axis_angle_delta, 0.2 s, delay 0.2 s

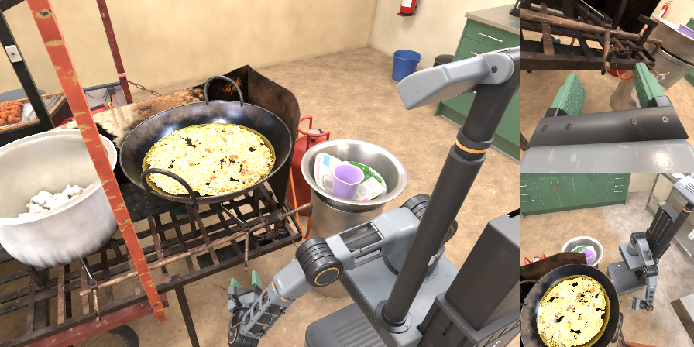R 284 444 52, 91 -41 0, -35 -79 51, 71. Camera -340 658 1064, 70 -31 -64, -41 -91 -1

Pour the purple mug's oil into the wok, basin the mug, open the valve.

position: -2.8 1.2 0.0; gripper: 7.5
